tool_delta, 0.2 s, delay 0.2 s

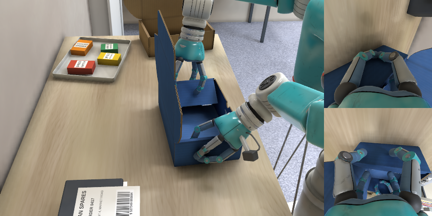R 58 505 755, -15 95 -29, 81 -5 -58, 68, tips 0 -40 123, 40 0 123, 0 42 123, -40 0 123. L 86 540 531, -71 70 -9, -39 -50 -77, 11, tips 0 6 122, 6 0 122, 0 -19 120, -18 0 121. Base. Camera 573, 0 61 79, 100 0 0

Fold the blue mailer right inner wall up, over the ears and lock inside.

R504490524531503495482t500508500i493500500m500487500r507500500 L505493508494499500489t500485490i478500484m500517492r518500491 B500500500
